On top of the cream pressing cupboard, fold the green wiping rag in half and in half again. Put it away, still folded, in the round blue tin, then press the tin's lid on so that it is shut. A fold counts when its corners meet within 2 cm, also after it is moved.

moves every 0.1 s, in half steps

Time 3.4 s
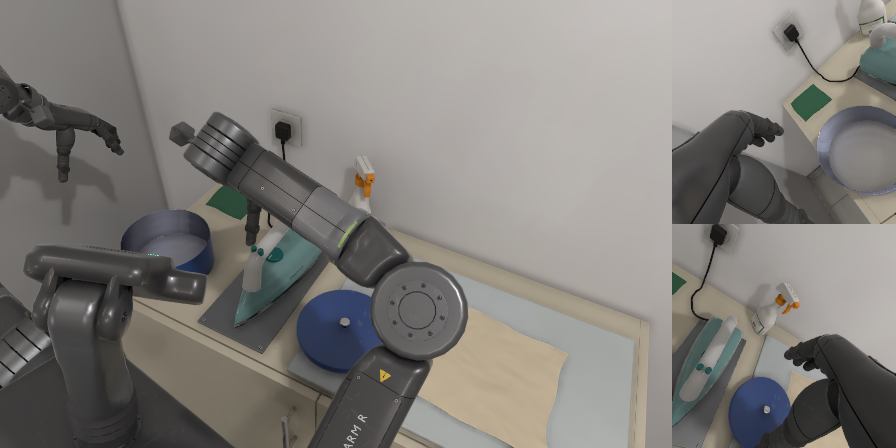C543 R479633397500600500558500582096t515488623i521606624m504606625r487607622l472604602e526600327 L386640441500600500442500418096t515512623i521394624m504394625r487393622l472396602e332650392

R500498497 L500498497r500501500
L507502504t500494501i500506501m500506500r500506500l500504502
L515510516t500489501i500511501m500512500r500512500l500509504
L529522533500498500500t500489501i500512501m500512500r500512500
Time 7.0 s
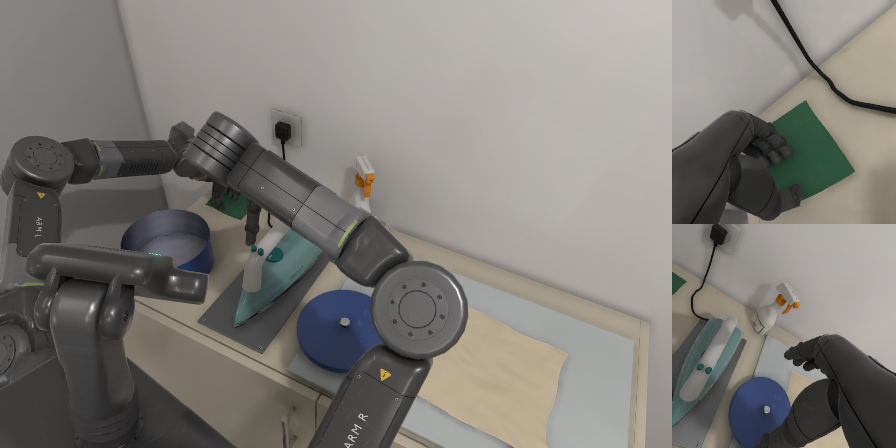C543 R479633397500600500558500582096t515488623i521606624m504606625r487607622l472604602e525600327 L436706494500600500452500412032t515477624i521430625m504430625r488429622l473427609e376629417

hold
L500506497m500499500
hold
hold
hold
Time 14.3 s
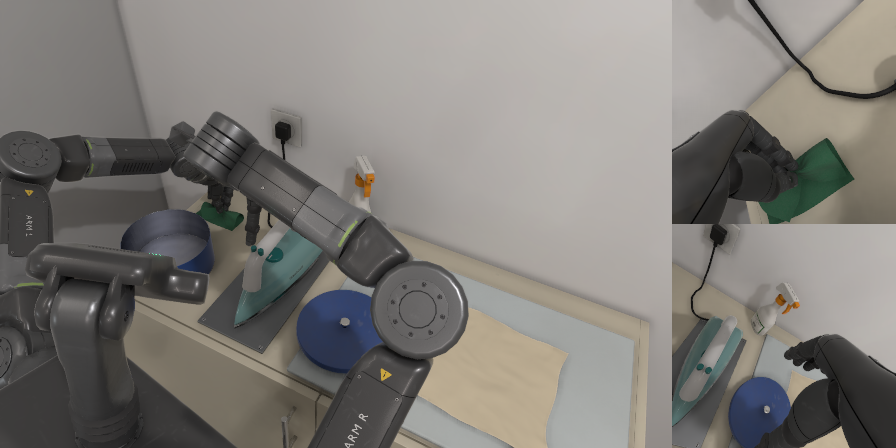C543 R479633397500600500558500582096t515488623i521606624m504606625r487607622l472604602e525600327 L434704485494600496451493413000t514462625i521449626m504451626r487453622l473451609e372626414

L499512493510500487500
L499506496
hold
hold
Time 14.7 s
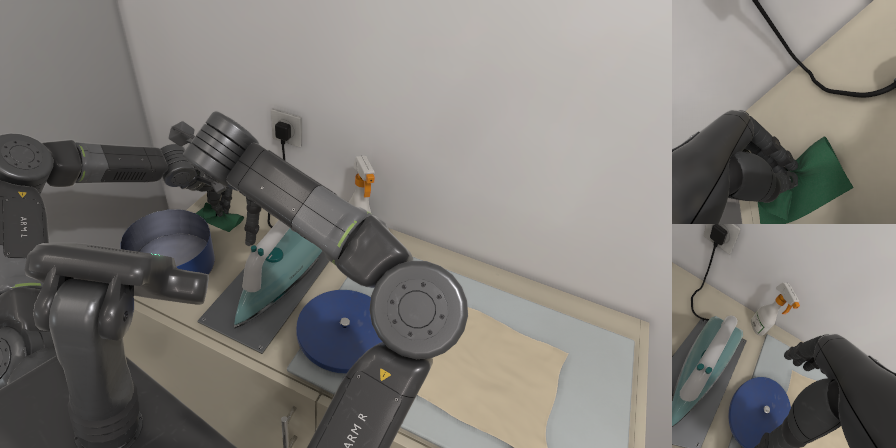C543 R479633397500600500558500582096t515488623i521606624m504606625r487607622l472604602e525600327 L434706484500600500451500413000t514462625i521449626m504451626r487453622l473451609e369626414

hold
Lt501494498i500503499m500502499r500498500l499498500
Lt501502499i500494501m499492500r500493500l498492501
Lt501511499i500484500m500484499r499483500l498484501
Lt501515499i499480500m500481499r500482500l500480500
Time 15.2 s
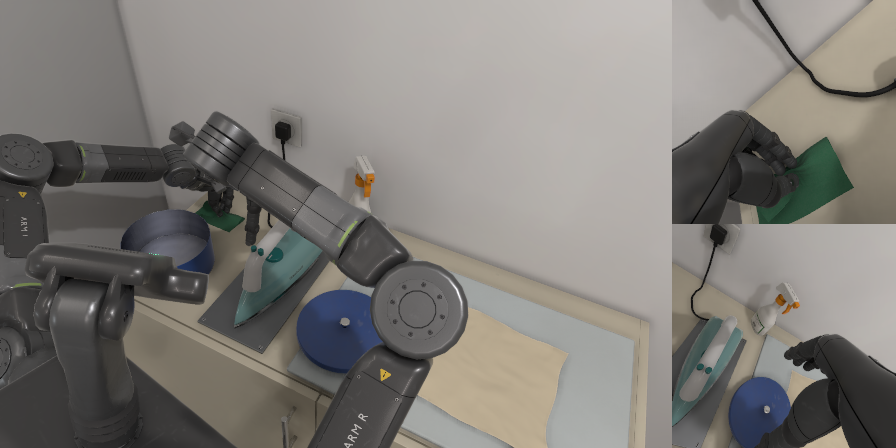C543 R479633397500600500558500582096t515488623i521606624m504606625r487607622l472604602e526600327 L434706484500600500451500413011t515467625i521441626m504441626r487442622l471440610e369626414

Li500486499
Lt500507500i500493499m500492500r501491500
Lm500497500r500494500l501496499
hold
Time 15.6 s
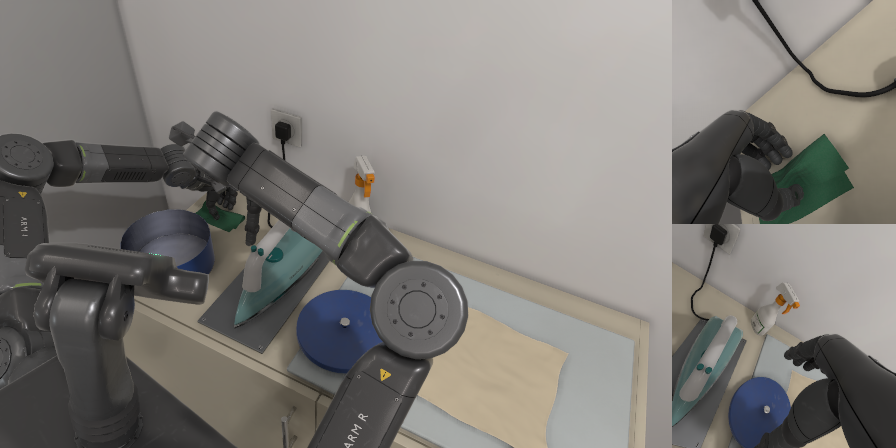C543 R479633397500600500558500582096t515488623i521606624m504606625r487607622l472604602e525600327 L434706484500600500451500413032t515477624i521430625m504430625r488430622l472428609e369626414

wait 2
L500498497
hold
L500500497
L500500497
L500500497
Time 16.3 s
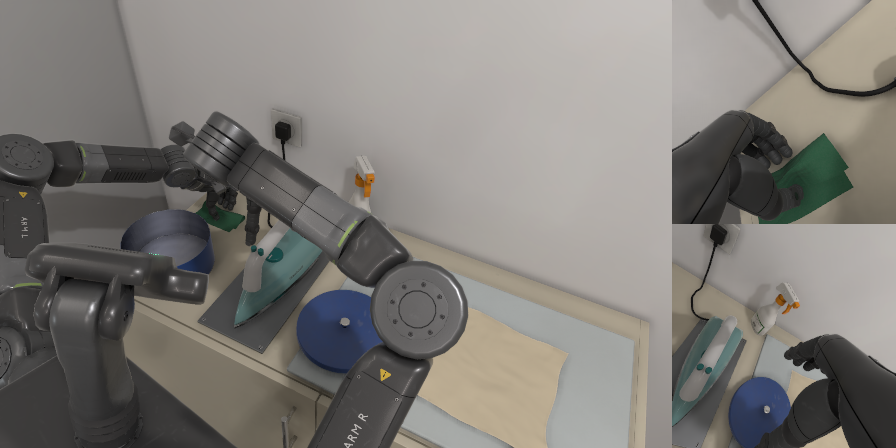C543 R479633397500600500558500582096t515488623i521606624m504606625r487607622l472604602e525600327 L434707484500600500451500413032t515477625i521430625m504430625r487429622l472427609e369626414

L501500496
L501500496
hold
L500500497
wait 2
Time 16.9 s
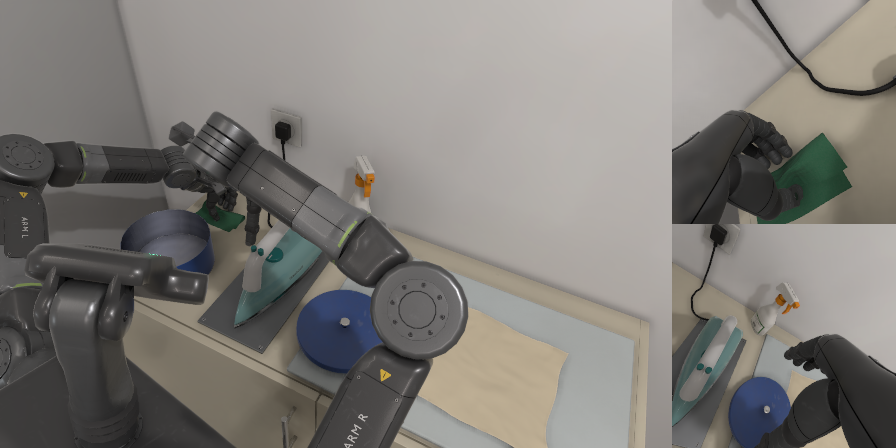C543 R479633397500600500558500582096t515488623i521606624m504606625r487607622l472604602e525600327 L434707484500600500451500413032t515477624i521430625m504430625r487429622l472427609e369627414

L500486497
L500474497
L501462499
L500464497
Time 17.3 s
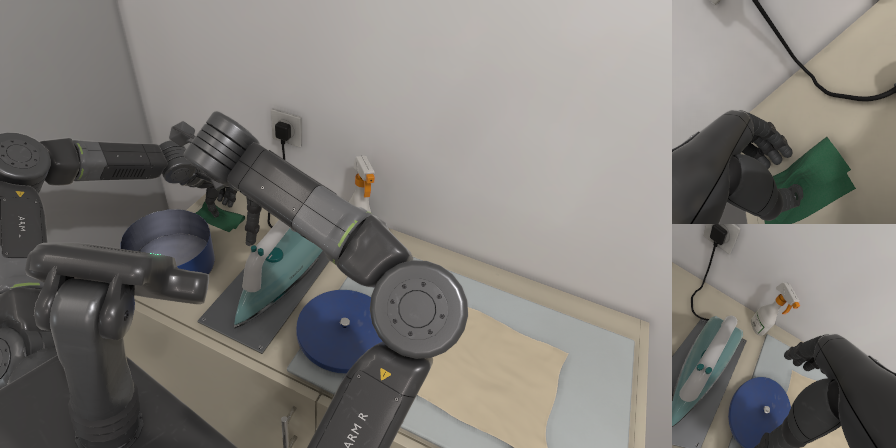C543 R479633397500600500558500582096t515488623i521606624m504606625r487607622l472604602e525600327 L434703484500600500451500413032t515477624i521430625m504430625r487429622l472427609e369626413

L500474497
hold
L500496497
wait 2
L506502503
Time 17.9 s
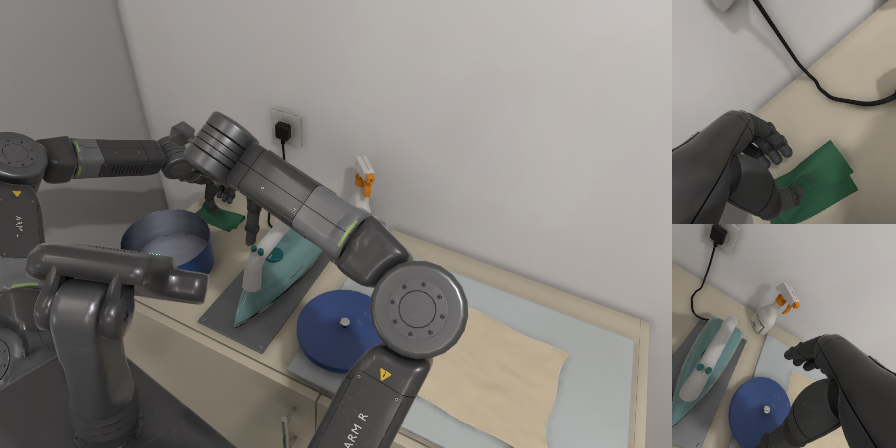C543 R479633397500600500558500582096t515488623i521606624m504606625r487607622l472604602e525600327 L434701484500600500451500413032t515477624i521430625m504430625r487429622l472427609e368625413

L511508509
L514512514
L513512513
L508512506
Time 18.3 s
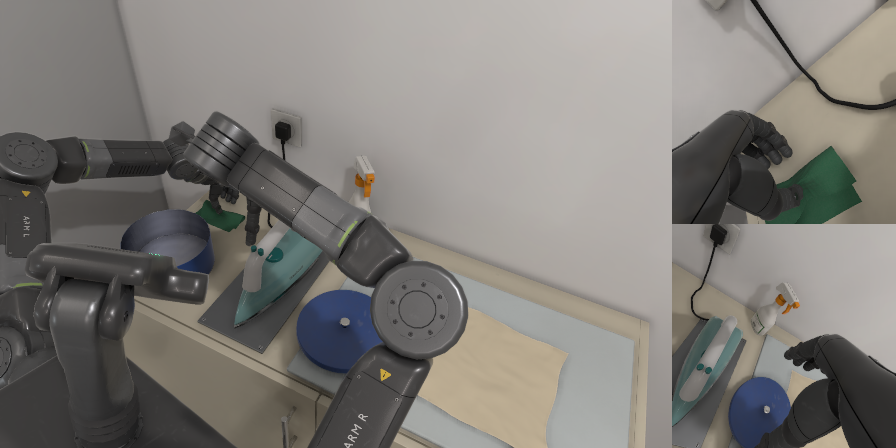C543 R479633397500600500558500582096t515488623i521606624m504606625r487607622l472604602e525600327 L436703487500600500451499413032t515477624i521430625m504430625r487429622l472427609e371626414

L504510501
L501512499
L499512496
L494508491
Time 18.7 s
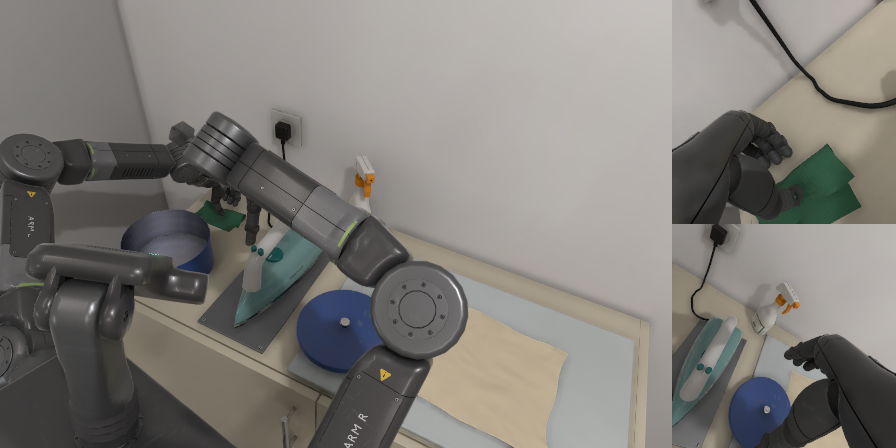C543 R479633397500600500558500582096t515488623i521606624m504606625r487607622l472604602e525600327 L437706487500600500451500413032t515477624i521430625m504430625r487429622l472427609e373627415

L492502486
L490496484
L490496484
hold
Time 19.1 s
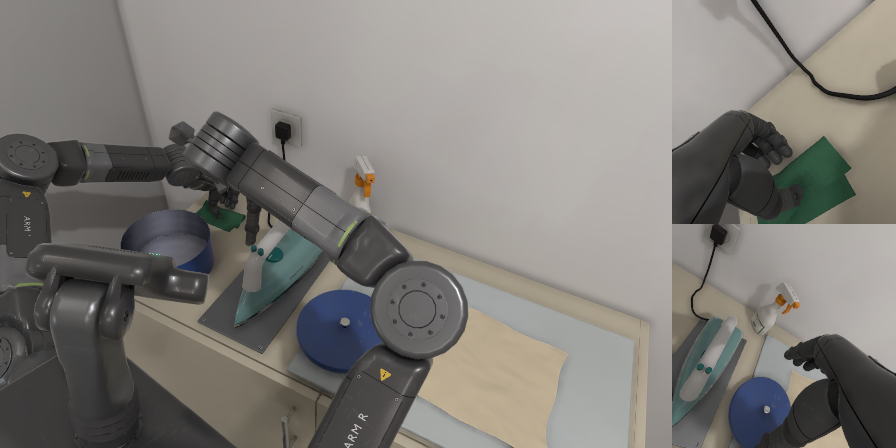C543 R479633397500600500558500582096t515488623i521606624m504606625r487607622l472604602e525600327 L435706485500600500451500413032t515477624i521430625m504430625r487429622l472427609e370627414

L499498493
hold
hold
L500496497
L500488497
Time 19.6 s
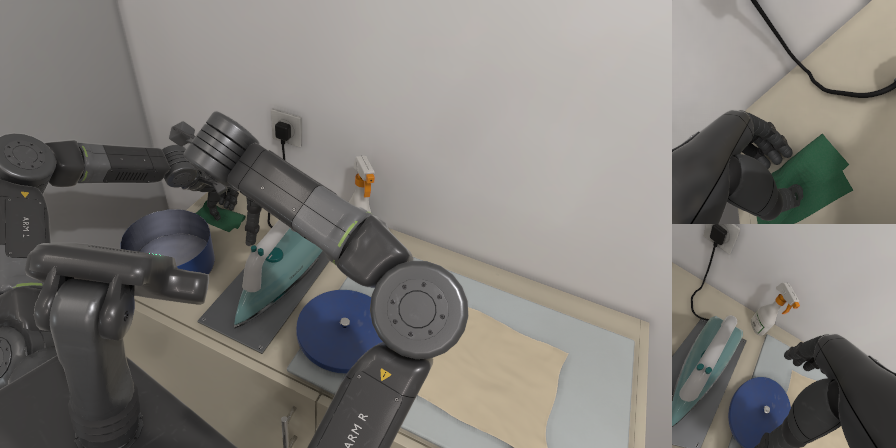C543 R479633397500600500558500582096t515488623i521606624m504606625r487607622l472604602e525600327 L435707485500600500451500413032t515477624i521430625m504430625r487429622l472427609e370626414

L500476497
L507468496503500497500
L518472496506500497500
L530482493507500496500
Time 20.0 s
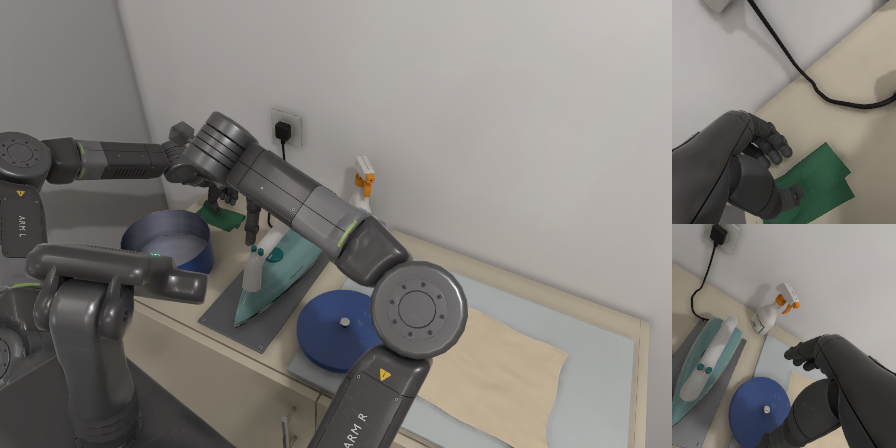C543 R479633397500600500558500582096t515488623i521606624m504606625r487607622l472604602e525600327 L437702485501600502451502413032t515477624i521430625m504430625r487429622l472427609e369625413

L540490495510500496500
L541496494511500495500
L538504494511500495500
L526510495
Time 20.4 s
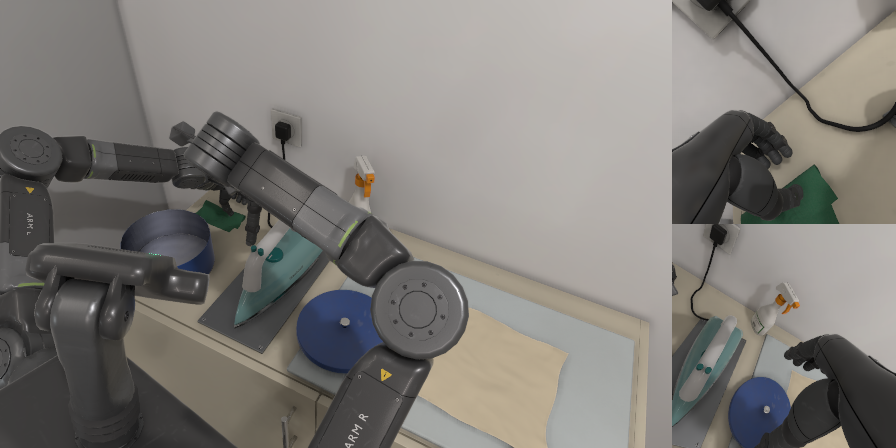C543 R479633397500600500558500582096t515488623i521606624m504606625r487607622l472604602e526600327 L444702484504600509451510413032t515477624i521430625m504430625r487429622l472427609e374623414

L513514496503500497500
L503516497
L500516497
L500512497
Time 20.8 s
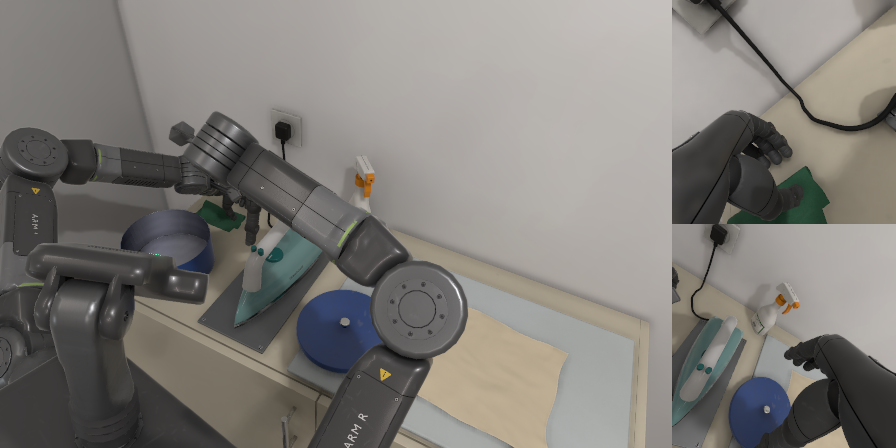C543 R479633397500600500558500582096t515488623i521606624m504606625r487607622l472604602e525600327 L445706484505599509451510413032t515477624i521430625m504430625r487429622l472427609e375624415

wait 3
L500500497
hold
L499502496
L494502494
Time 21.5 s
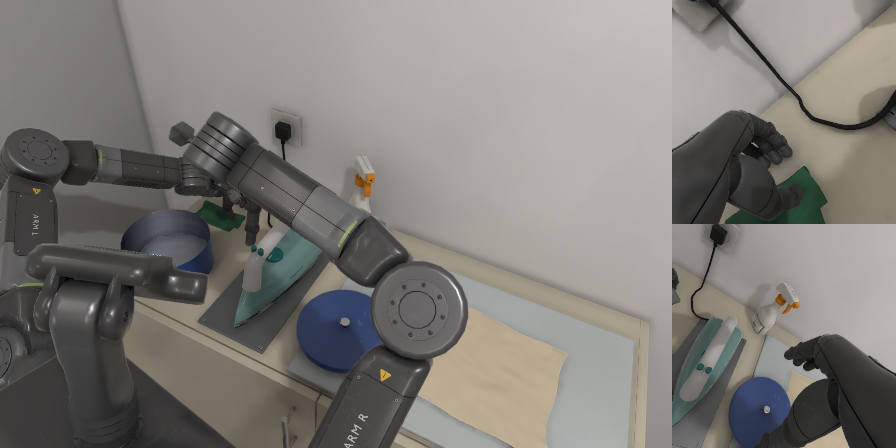C543 R479633397500600500558500582096t515488623i521606624m504606625r487607622l472604602e525600327 L445706484505599509451511414031t515476624i521430625m504430625r487429622l472427609e376624415

L492502491
L489502491
L489502491
L489500491t500503500
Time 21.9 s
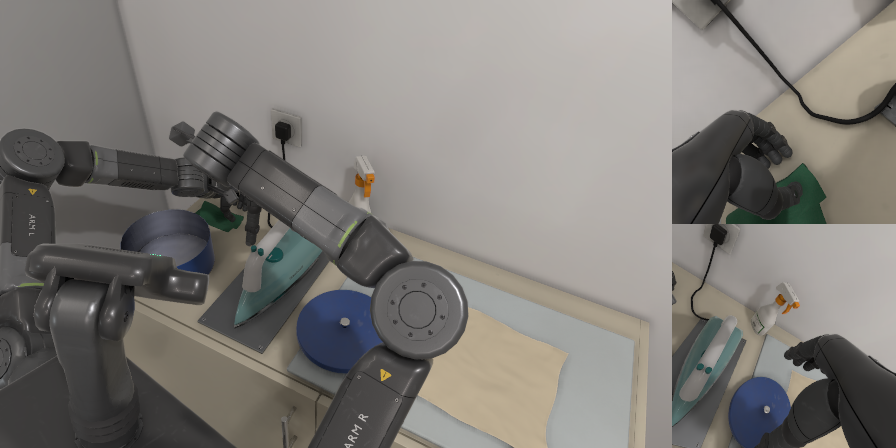C543 R479633397500600500558500582096t515488623i521606624m504606625r487607622l472604602e525600327 L443706483505599509451511414029t515474624i521430625m504430625r487429622l472427609e374624414

L490500493t500504500
hold
Lt499504501
hold
Lt499504501
L500496497
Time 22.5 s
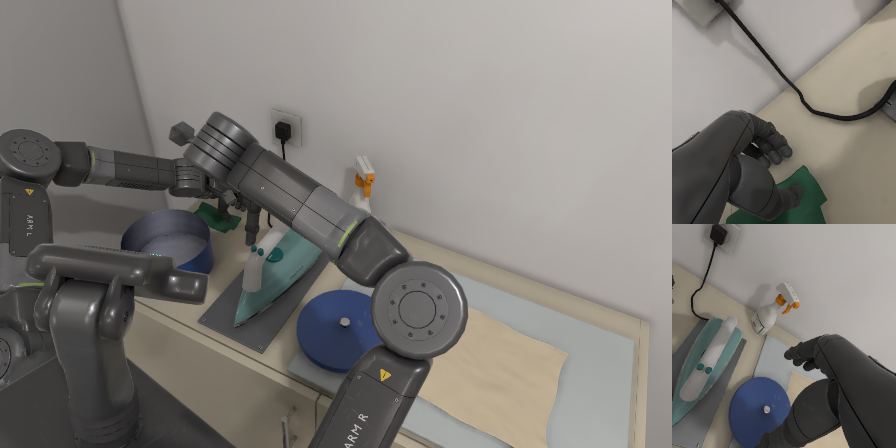C543 R479633397500600500558500582096t515488623i521606624m504606625r487607622l472604602e525600327 L442706482505599509451511413031t515476624i521430625m504430625r487429622l472427609e373624414

L500486497
L501476496
L507476485t500499500
L513482473
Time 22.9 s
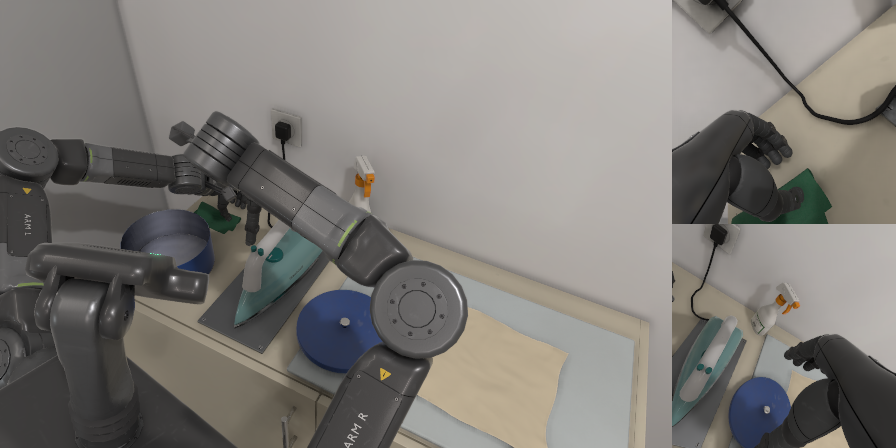C543 R479633397500600500558500582096t515488623i521606624m504606625r487607622l472604602e525600327 L443703482505599509451511413034t514479625i521430625m504430625r487429622l472427609e372623413

L516494465t501498500
L518500466
L512508478t500499500
L506514489
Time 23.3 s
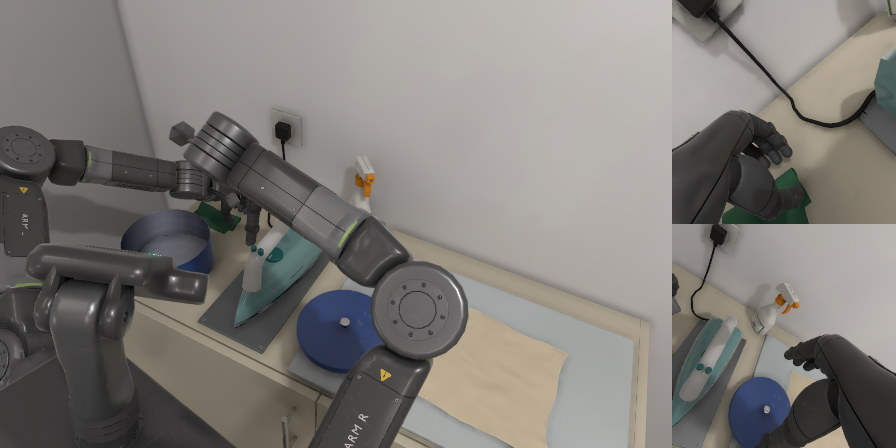C543 R479633397500600500558500582096t515488623i521606624m504606625r487607622l472604602e525600327 L446704476505599509451511413032t515477625i521430625m504430625r487429622l472427609e372622413

L502516493
L501514496
L500508497
hold
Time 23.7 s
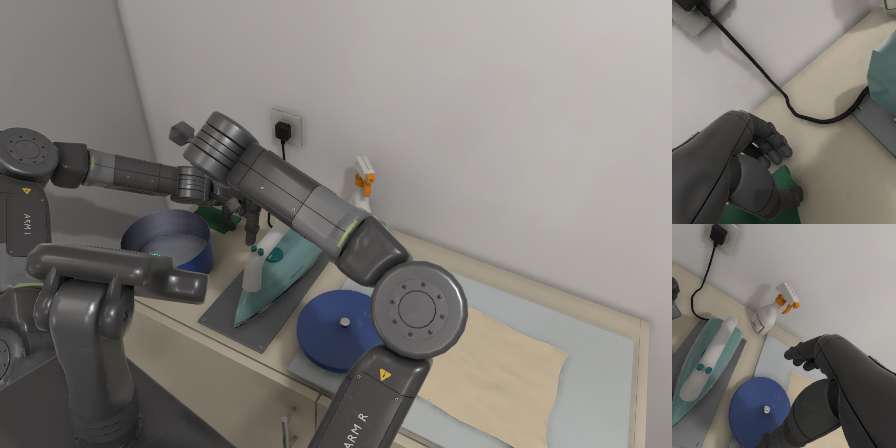C543 R479633397500600500558500582096t515488623i521606624m504606625r487607622l472604602e525600327 L446706476506599509451511413032t514477625i521430625m504430625r487429622l472427609e372623413

hold
Lt501500500
hold
L499504496
L496502493
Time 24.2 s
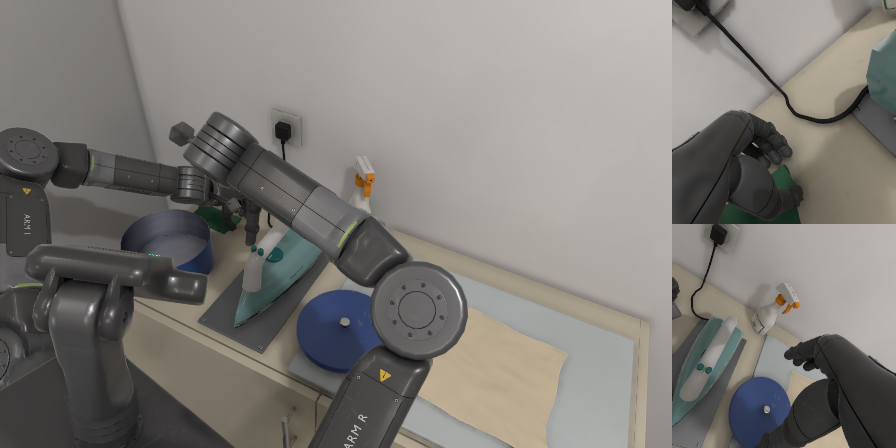C543 R479633397500600500558500582096t515488623i521606624m504606625r487607622l472604602e525600327 L446706476505599509451510413031t514476624i521430625m504430625r487429622l472427609e373623414

L493502490
L493502490
L492502489
L493502487t501504500
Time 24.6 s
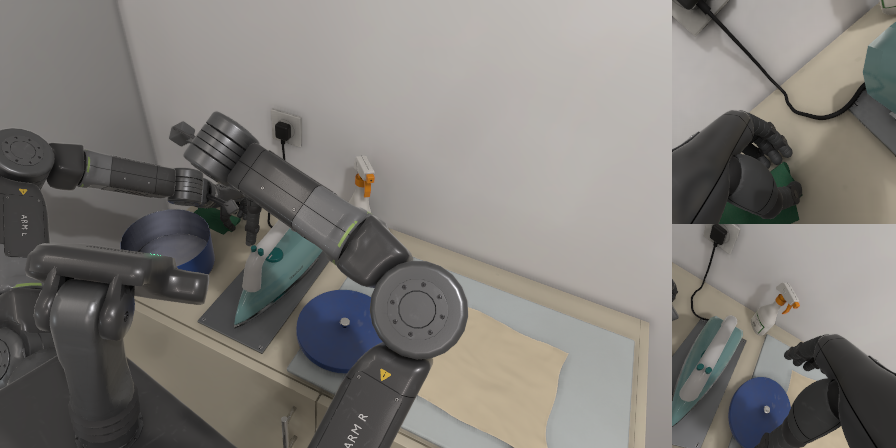C543 R479633397500600500558500582096t515488623i521606624m504606625r487607622l472604602e525600327 L445706474505599509451511413028t515473624i521430625m504430625r487429622l472427609e371623413

L495502489
Lt500505501
Lt500505501
Lt500506501
Lt500506501
L500496497t500507501
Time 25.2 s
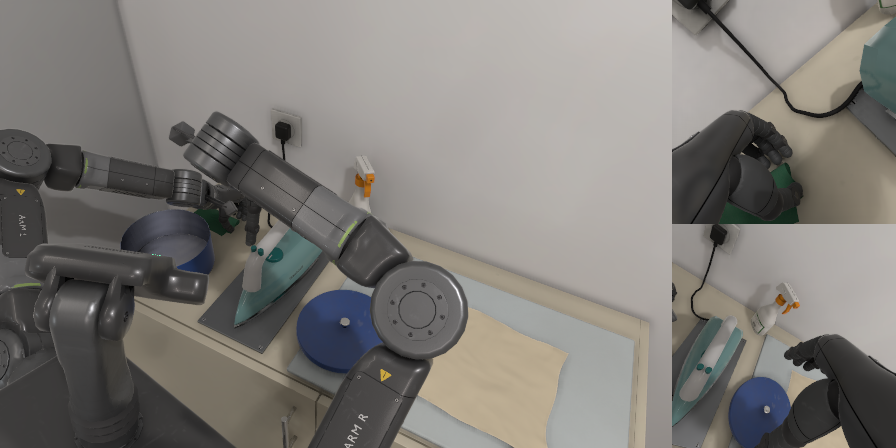C543 R479633397500600500558500582096t515488623i521606624m504606625r487607622l472604602e525600327 L444706474506599509451511413030t516475624i521430625m504430625r487429622l472427609e370623413

L500486500
L499474504t499505501
L488470514501498501500t499500500
L478474524t500497500
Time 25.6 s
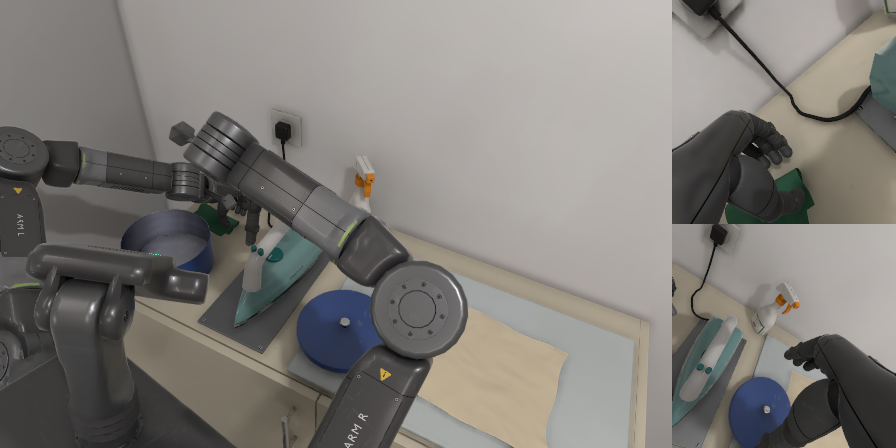C543 R479633397500600500558500582096t515488623i521606624m504606625r487607622l472604602e525600327 L443703475505599509451510413035t515480625i521430625m504430625r487429622l472427609e370622412

L467484532t500496500
L465492533
L467504529
L476510521
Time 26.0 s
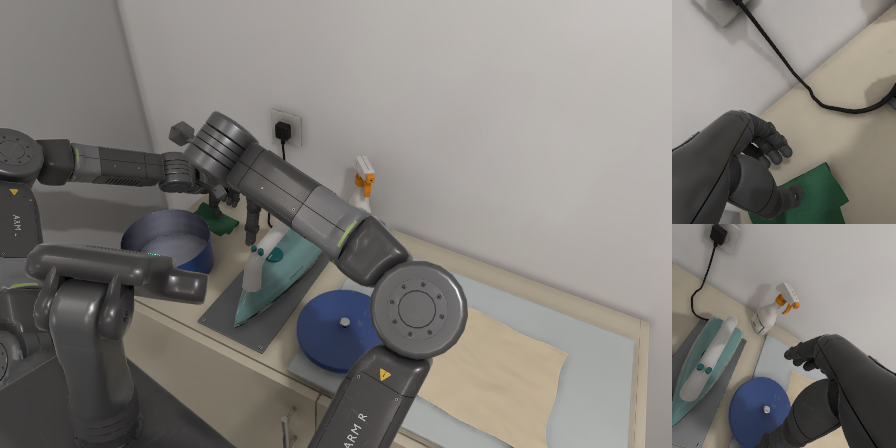C543 R479633397500600500558500582096t515488623i521606624m504606625r487607622l472604602e525600327 L437702482505599509452510413032t515477625i521430625m504430625r487429622l472427609e368622411

L486516511
L494516503
L500516497
L501514496
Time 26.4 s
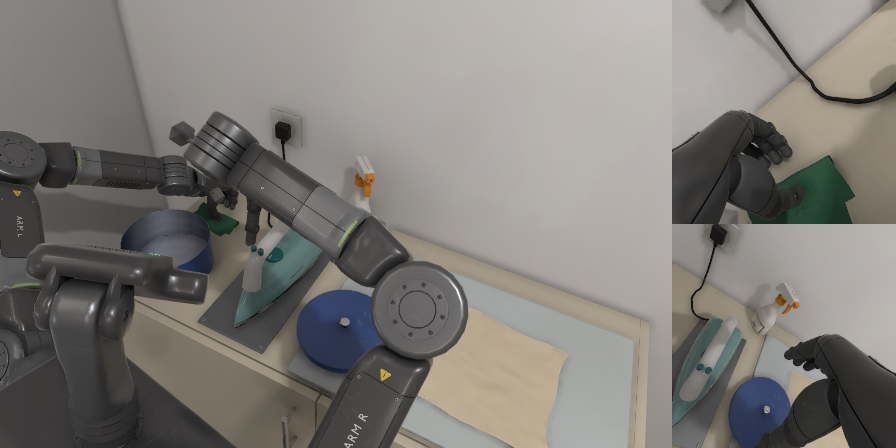C543 R479633397500600500558500582096t515488623i521606624m504606625r487607622l472604602e526600327 L436706483505599509452510413032t515477625i521430625m504430625r487429622l472427609e368624412

hold
L500504497
hold
hold
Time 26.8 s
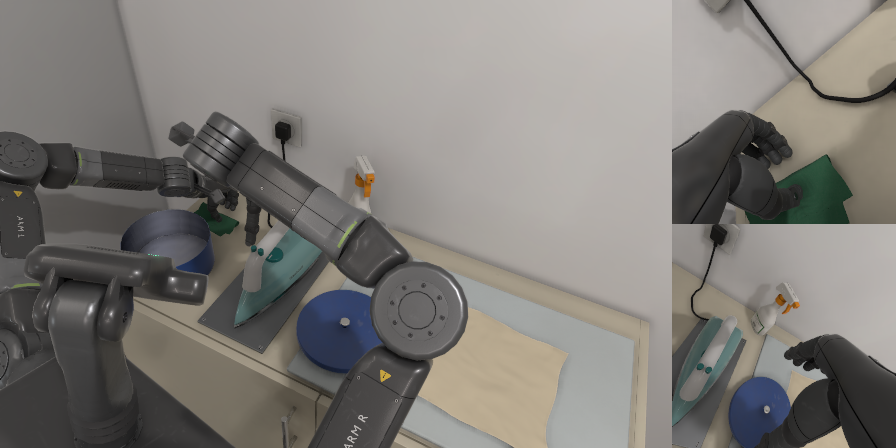C543 R479633397500600500558500582096t515488623i521606624m504606625r487607622l472604602e525600327 L436706483505599509452510413031t514476625i521430625m504430625r487429622l472427609e368624412

L503502500
L506502503
L511502509
L514500514t502500499
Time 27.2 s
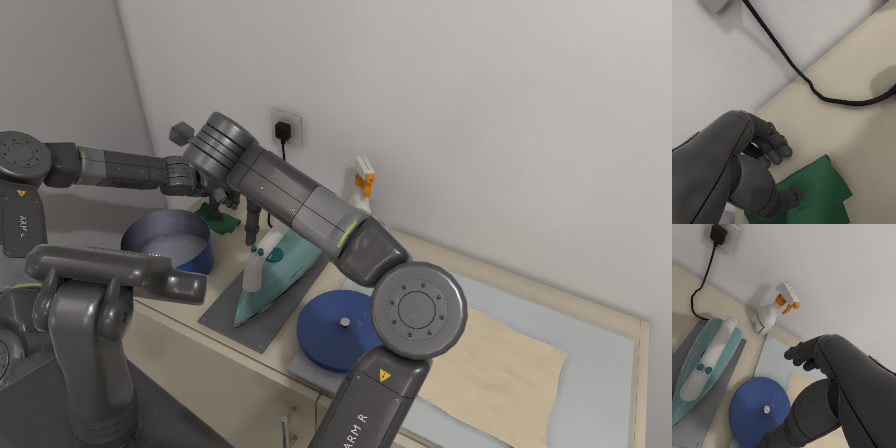C543 R479633397500600500558500582096t515488623i521606624m504606625r487607622l472604602e525600327 L437706484505599509452510413032t514477625i521430625m504430625r487429622l472427609e369624413

L518500516
L519500517
L519498517t501500500
L517498514
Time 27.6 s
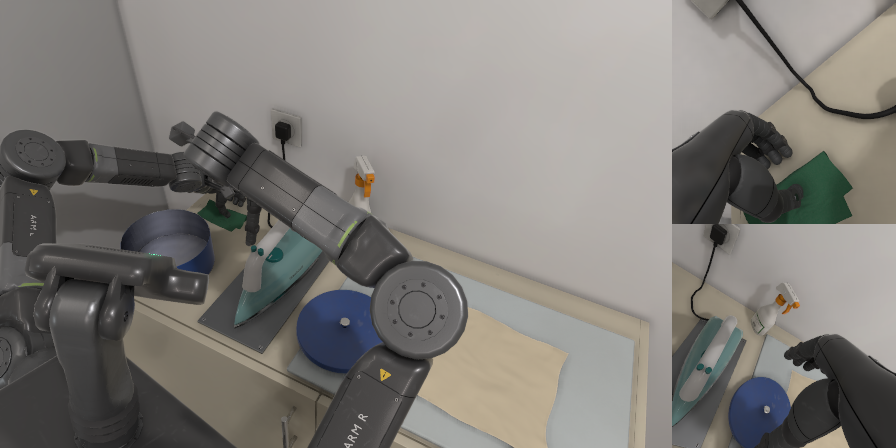C543 R479633397500600500558500582096t515488623i521606624m504606625r487607622l472604602e525600327 L440706487504599509452510413032t516477624i521430625m504430625r487429622l472427609e374625415

L514498512
L511498506t500500501
L507498504
hold
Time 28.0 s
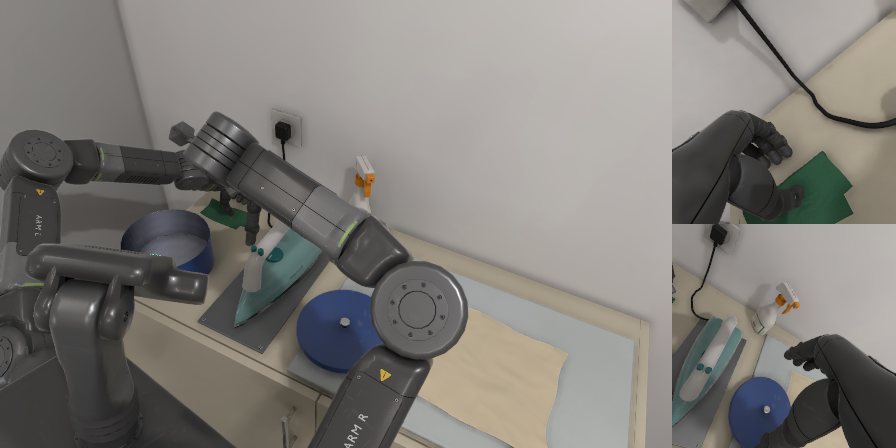C543 R479633397500600500558500582096t515488623i521606624m504606625r487607622l472604602e525600327 L442706489505599509452510413032t515477624i521430625m504430625r487429622l472427609e376625416

hold
L500500497t500499500
hold
L500496497t500502500i500497500m500497500r500497500l500497500
L499490496499500501500t500509500i500491500m500491500r500492500l500492500
L497482491499502501500t500512500i500490500m500490500r500491500l500491500
L496472487496502501500t500509500i500493500m500493500
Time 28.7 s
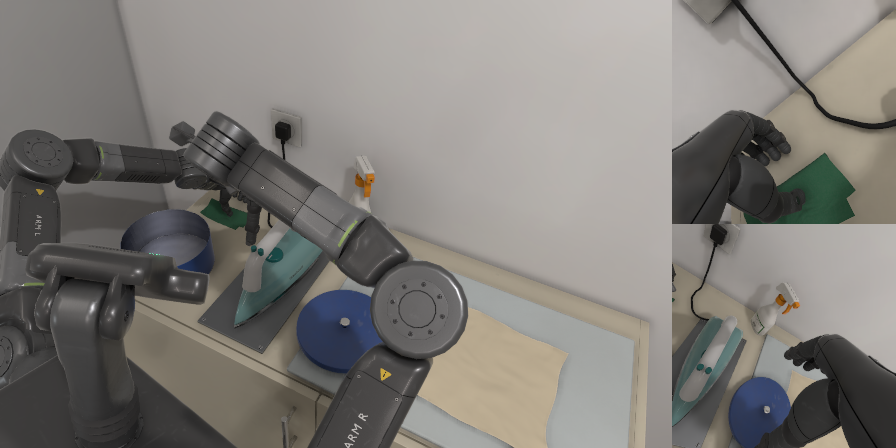C543 R479633397500600500558500582096t515488623i521606624m504606625r487607622l472604602e525600327 L442705489504600508451509413046t515484625i521422625m504422625r487422622l472420609e376625415

L495466486496502501500t500503500l500497500
L493466487494502503500
L496472490
L499482493
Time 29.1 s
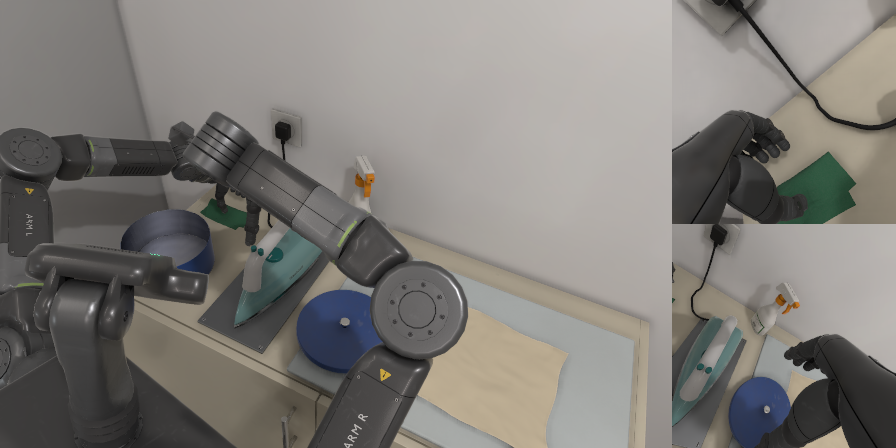C543 R479633397500600500558500582096t515488623i521606624m504606625r487607622l472604602e525600327 L441700487503600505450506414052t515487625i521420625m504420625r487420622l472417609e373623414

hold
hold
hold
L503502492499510501500t500502500i500497500m500497500r500497500l500498500
L507506485499522501500
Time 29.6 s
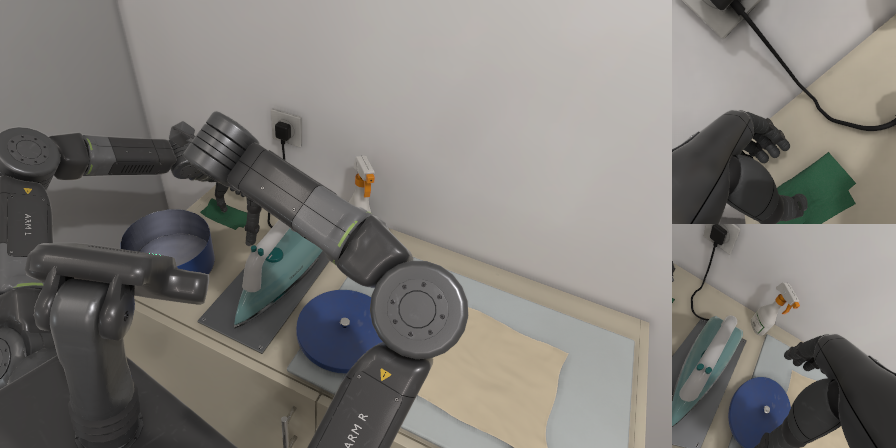C543 R479633397500600500558500582096t515488623i521606624m504606625r487607622l472604602e525600327 L441699487503600505449505414053t515487625i521419625m504419625r487419622l472417609e373623414

L510512479497534503500m500498500l500498500
L513512476497538503500
L512514478497534503500
L509516480499528501500
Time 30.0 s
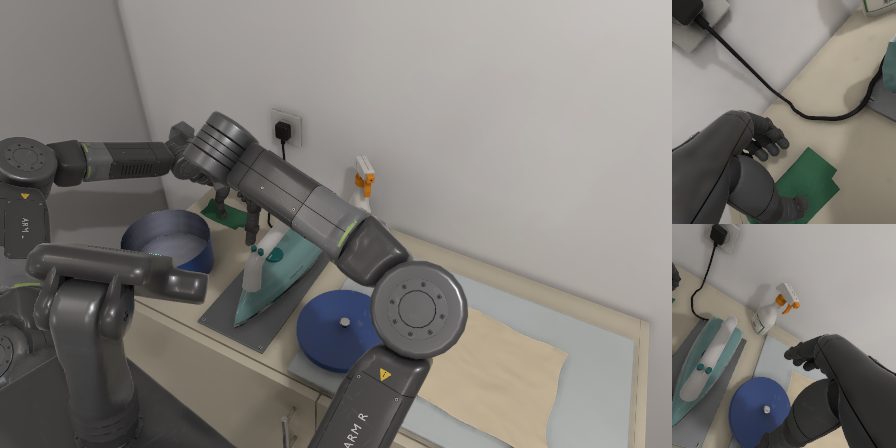C543 R479633397500600500558500582096t515488623i521606624m504606625r487607622l472604602e525600327 L443702483502600502431503428056t515489625i521417625m504417625r487417622l472415609e370629415

L503518489
L502518493500506500500
L501516496
L501516496
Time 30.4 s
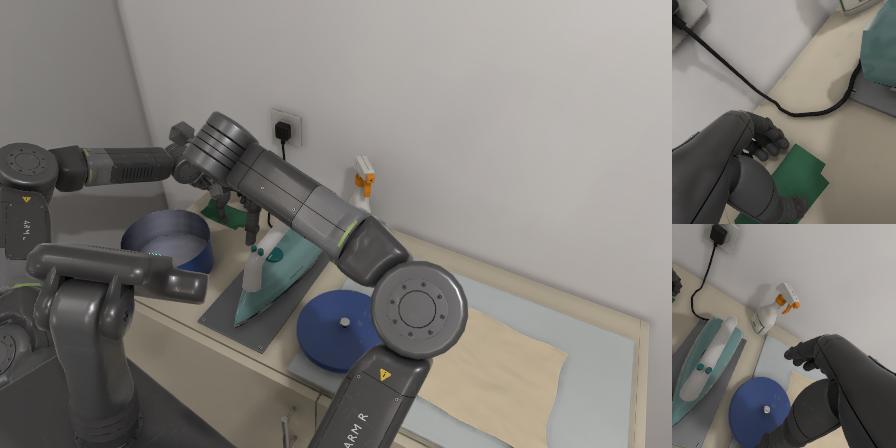C543 R479633397500600500558500582096t515488623i521606624m504606625r487607622l472604602e525600327 L444706482501600502426502433056t515489625i521417625m504417625r487417622l472415609e369632416

L500510497
hold
hold
hold
Lt500495500i500506500m500505500r500505500l500506500
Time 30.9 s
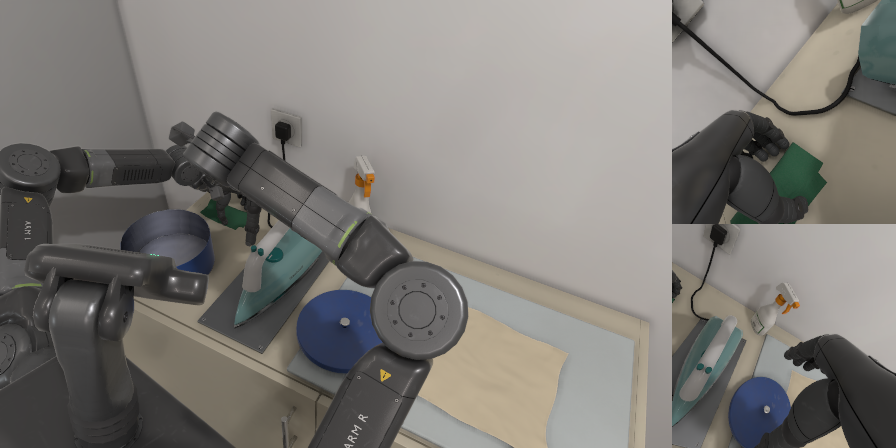C543 R479633397500600500558500582096t515488623i521606624m504606625r487607622l472604602e525600327 L444707482501600502426502433057t515489625i521417625m504417625r487417622l472415609e370633416

L500502497
Lm500505500r500505500l500506500
Lt500495500i500504500m500504500r500504500
hold
